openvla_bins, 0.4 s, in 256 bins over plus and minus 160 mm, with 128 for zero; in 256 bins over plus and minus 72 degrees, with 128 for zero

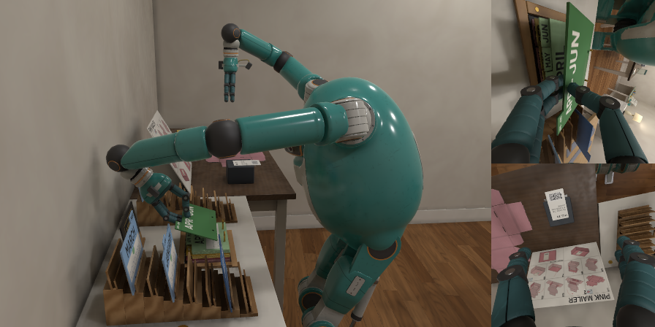R -59 -266 1650, -1 96 28, -2 28 -96, 126, tips 0 -75 146, 12 74 147, -12 74 147. L -163 141 1164, 70 66 28, 71 -70 -13, 0, tips 0 -1 142, 12 -13 149, -12 -14 150. Base. Camera 576, 1 -96 -28

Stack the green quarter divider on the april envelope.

128 128 128 128 128 128 255 128 128 128 128 128 128 128 128 128 128 129 129 128 128 128 0 128 128 128 128 128 128 128 128 128 128 128 128
